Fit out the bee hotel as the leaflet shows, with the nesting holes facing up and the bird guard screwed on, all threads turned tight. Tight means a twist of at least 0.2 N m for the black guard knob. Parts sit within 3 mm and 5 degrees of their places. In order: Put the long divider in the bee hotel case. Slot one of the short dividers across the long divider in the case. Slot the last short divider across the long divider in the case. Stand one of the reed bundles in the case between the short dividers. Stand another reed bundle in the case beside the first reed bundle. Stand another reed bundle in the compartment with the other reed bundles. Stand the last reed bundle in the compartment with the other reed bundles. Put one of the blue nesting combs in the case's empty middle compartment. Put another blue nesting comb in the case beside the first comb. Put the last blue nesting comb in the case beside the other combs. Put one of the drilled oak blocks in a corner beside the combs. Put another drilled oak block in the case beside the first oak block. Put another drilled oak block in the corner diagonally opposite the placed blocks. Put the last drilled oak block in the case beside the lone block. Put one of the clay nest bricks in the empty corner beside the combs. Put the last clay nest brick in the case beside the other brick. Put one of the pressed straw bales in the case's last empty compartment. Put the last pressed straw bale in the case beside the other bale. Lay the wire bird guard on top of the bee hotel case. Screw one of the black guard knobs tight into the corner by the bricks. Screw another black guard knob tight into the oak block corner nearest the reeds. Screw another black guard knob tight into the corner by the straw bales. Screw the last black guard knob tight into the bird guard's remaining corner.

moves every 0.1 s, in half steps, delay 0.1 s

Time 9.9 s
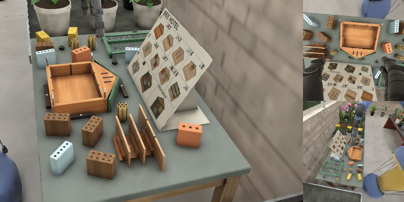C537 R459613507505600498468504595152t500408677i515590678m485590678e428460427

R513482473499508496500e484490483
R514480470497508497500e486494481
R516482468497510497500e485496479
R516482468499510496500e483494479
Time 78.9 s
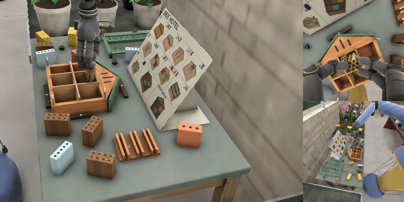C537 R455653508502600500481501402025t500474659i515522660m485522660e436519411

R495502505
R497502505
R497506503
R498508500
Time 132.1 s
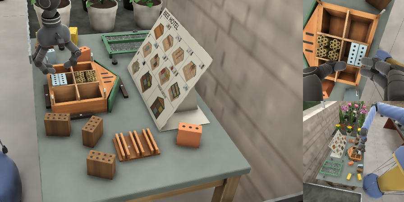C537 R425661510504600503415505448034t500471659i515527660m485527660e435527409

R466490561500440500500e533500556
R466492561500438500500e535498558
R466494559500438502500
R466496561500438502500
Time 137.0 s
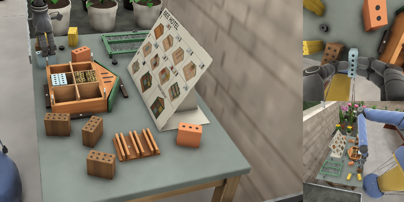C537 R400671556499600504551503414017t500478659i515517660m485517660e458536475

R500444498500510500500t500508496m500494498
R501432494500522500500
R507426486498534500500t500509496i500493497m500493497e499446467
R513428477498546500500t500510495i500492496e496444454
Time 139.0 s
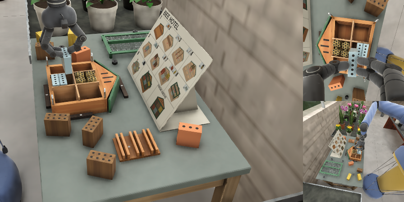C537 R433647509506600502407506464017t500478660i515517661m485517660e434518408

R502520498500502500500
Rt500518489m500486493
hold
hold
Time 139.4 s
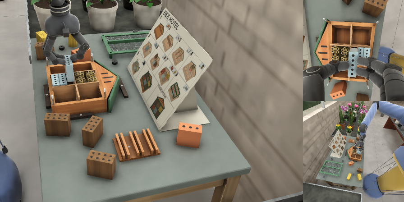C537 R434651507505600501405505469016t500478660i515517661m485517660e433521407

hold
R498498500
R500498500498500500500
R500502502
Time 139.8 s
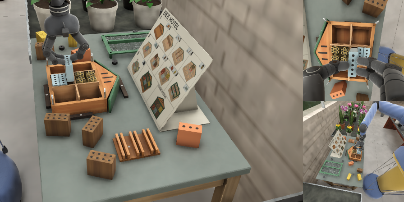C537 R434651507506600501405506469016t500478660i515517661m485517661e433521407

R498506502
R496506501
R494502499
R494500499
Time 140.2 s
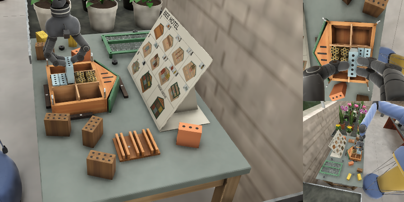C537 R435653507505600500405505469016t500478660i515517661m485517661e434521408

R496504501
R496508501
R496508501
R498508500
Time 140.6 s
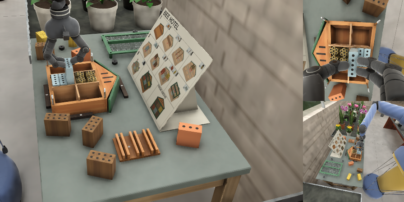C537 R434654506505600500405505469016t500478660i515517661m485517661e434522408

R498508500
R496508501
R496508501
R498508500
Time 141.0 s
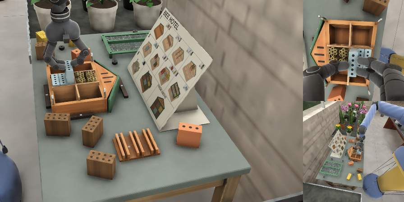C537 R434657506505600500405505469016t500478660i515517661m485517661e434523409

R498508500
R498508500
R496510501
R496510501
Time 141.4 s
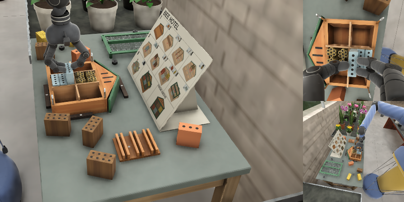C537 R434659506505600500405505469016t500478660i515517661m485517661e435524409

R498508500
R498506500
R498508500
R496508501
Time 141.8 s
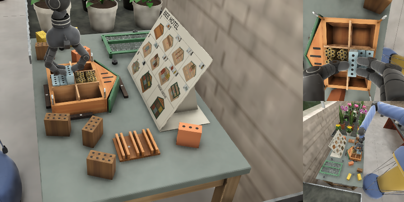C537 R434662506505600500405505469016t500478660i515517661m485517661e435526409

R496508501
R498508500e500498500
R498508500
R498508502
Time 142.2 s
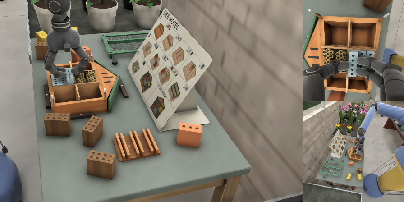C537 R434664506505600500405505469016t500478660i515517661m485517661e435526410

R496510501
R498508500
R498506500
hold
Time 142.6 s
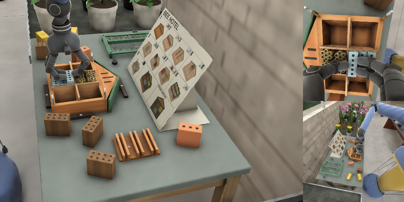C537 R434667506505600500405505469016t500478660i515517661m485517661e436527411

hold
hold
R497498503t500511493i500491496m500492496
Rt500502499i500498499m500498499
R498498500t500499500i500501500m500501500
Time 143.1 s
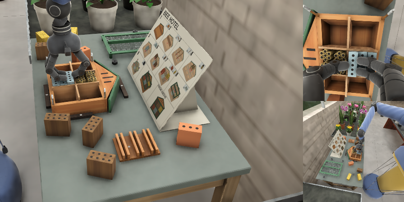C537 R434668506505600501405505469016t500478660i515517661m485517661e436528411

Rt500497500i500503500m500503500
R496496501t500496500i500505500m500505500
R498492500t500492500i500509500m500509500
R502482489t500487500i500515499m500514499
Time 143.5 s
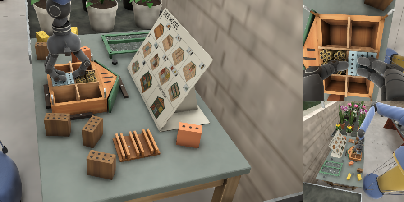C537 R434667506505600501405505469023t500475660i515520661m485520661e436528411

R509474476500504500500t500490500i500512499
R522476450500510500500m500508500
R533482427500516502500t500499500
R540490411500522502500t500501499e436494424
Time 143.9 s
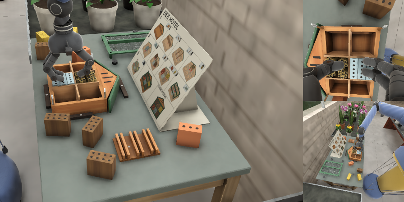C537 R438663498505600500404505473047t500464660i515533660m485533660e431526404

R542494409500528500500e438494432
R542494411500534500500
R543496413500538500500
R544498409500540500500
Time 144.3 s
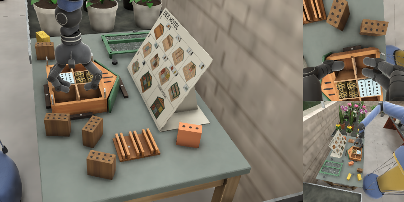C537 R448662478504600500400504496046t500465659i515534660m485533660e418525389

R542498409500538500500
R542500409500534500500
R539502414498528500500
R535506423498520498500
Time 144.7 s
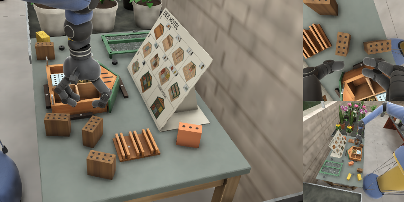C537 R458663459503600500403503523046t500465659i515534660m485533660e406526378

R528510441500512498500
R517516464500506498500
R505520485
R499512496
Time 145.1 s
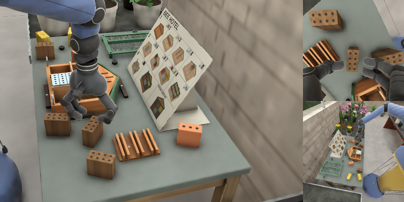C537 R464667447503600500405503531046t500465659i515534660m485533660e401527374

R498502500
hold
hold
R498504502498502500500t500503500i500495500m500495500
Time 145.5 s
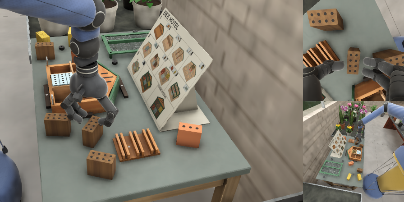C537 R464668447503600499405503530046t500465659i515534660m485533660e401527375

R501512504
R501514504498502500500t500504500i500495500m500495500
R498512502t500506500i500495500m500495500
Ri500495500m500495500
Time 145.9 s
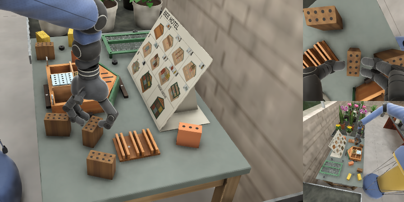C537 R465671448503600498405503532038t500469659i515529660m485529660e403527376

R496498501i500495500m500495500
Rt500503499i500495500m500501500
Rt500501499i500498500m500498499
Rt500501498i500499499m500497498
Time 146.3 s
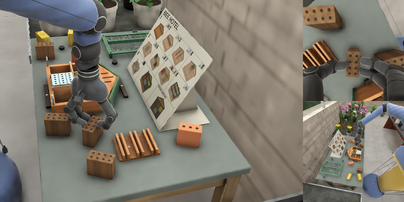C537 R464672448503600498405503532030t500473659i515525660m485526661e404528377

Rt500502499i500497499m500495499
Rt500503499
Rm500497500
R498496500
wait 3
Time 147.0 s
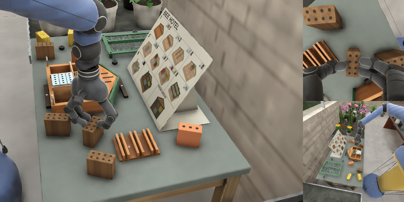C537 R464672448503600498405503532029t500472659i515523660m485524660e404528377

hold
Rt500505498i500496499m500496499
hold
hold
Rt500507497i500495498m500495498
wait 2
Rt500508496i500494497m500494498
R496496501
hold
R496490501t500510496i500492497m500493498
R497474503
R495454505500504500500t500511495i500491497m500492497
R487432515500516500500
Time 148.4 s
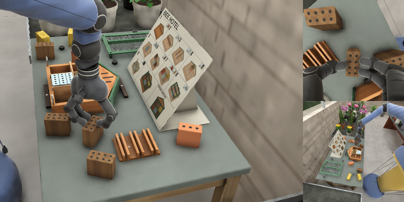C537 R464670447503600498405503532028t500473659i515523660m485523661e403527376

R475422528500528500500t500512494i500490496m500491496
R460428550500542500500
R449444566498554500500
R441464576498560500500t500513493i500489495m500490495
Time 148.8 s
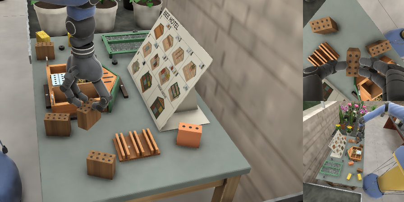C537 R460655453503600498413504550028t500473660i515523661m485523661e399526373

R438478581498560500500
R434488582498558502500
R437490579500556502500t500515492i500488494m500488495e550492540
R443492570500548500500
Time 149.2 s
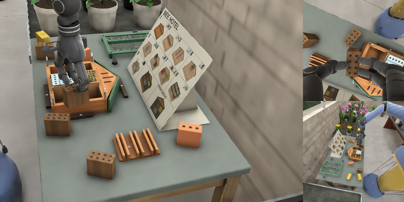C537 R447650470503600496443505582028t500473660i515523661m485523661e407526379

R453494557500536500500
R467506536500520502500t500516491i500487493m500487494
R483512518500508502500
R493508506
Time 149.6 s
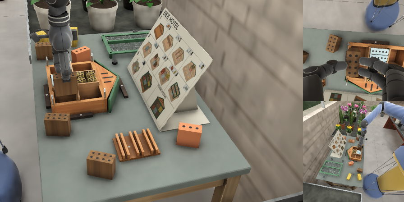C537 R437650481502600495468505595028t500473660i515523660m485523661e416525387

R497502503500500500500t500517490i500486493m500486493
hold
hold
R496496501
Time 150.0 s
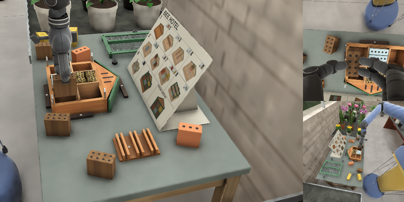C537 R437652482501600495469505595028t500473660i515523660m485523661e417525388

R496498499502500500500
R496502499504500499500
R496506499
R496508501
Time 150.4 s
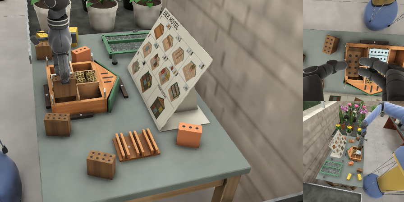C537 R436652482501600497469504595028t500473660i515523660m485523661e416526387

R498508502
R500506502
R500506500
R498508500
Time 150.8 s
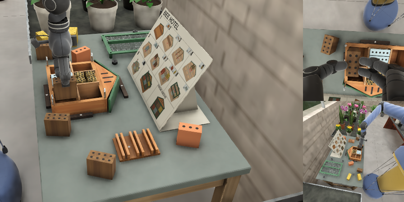C537 R437655482502600497469504595028t500473660i515523660m485523661e416526387

R498508500
R498508500
R498508500
R496508501
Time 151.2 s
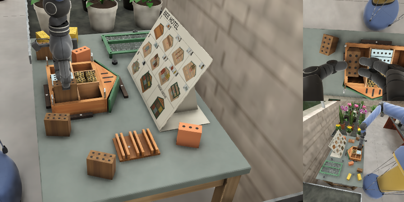C537 R437657482501600497469504595028t500473660i515523660m485523661e416527388

R496506501
R498506500
R498508500
R496508501
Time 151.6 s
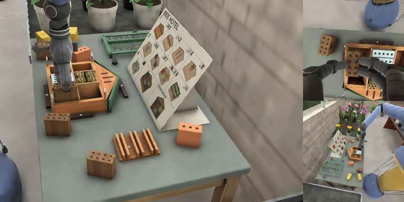C537 R437660482501600497469503595028t500473660i515523660m485523661e417528388

R496508501
R498508500
R498508500
R498506500
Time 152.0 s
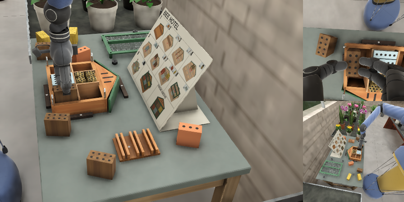C537 R437662482501600497469503595028t500473660i515523660m485523661e417529388

R496508501
R496508501
R496508501
R496508501
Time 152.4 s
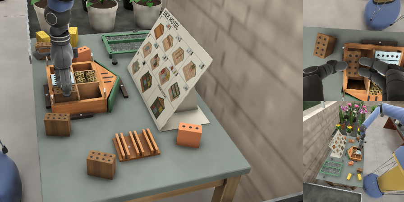C537 R437665481501600497469503595028t500473660i515523660m485523661e418530389

R498508500
R498506500
R498506500e500500502
R498508500e502496502
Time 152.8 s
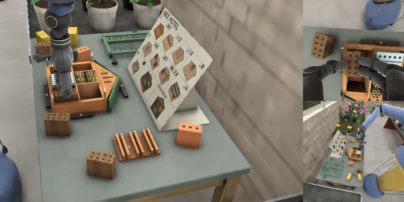C537 R437667481501600497469503595028t500473660i515523660m485523661e418530389

R498506500
R498502500
hold
hold
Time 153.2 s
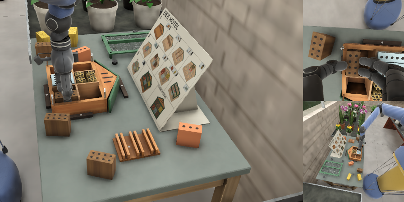C537 R437669481501600497469503595028t500473660i515523660m485523660e419530390

Rt500517491m500487494
R496498501t500509496i500493497m500494498
Rt500499500i500500501m500500501
Rt500498500i500502500m500502500
Rt500497500i500503500m500503500
Rt500495500i500505500m500505500
R498492500t500492500i500509500m500510500
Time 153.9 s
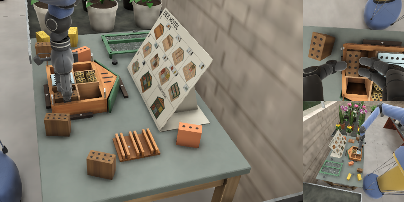C537 R437669481501600497469503595031t500471660i515524661m485524661e419530390

R503480493t500494499m500508499
R510470479500502500500t500497499
R524474452500506500500t500500499
R538482428500510500500
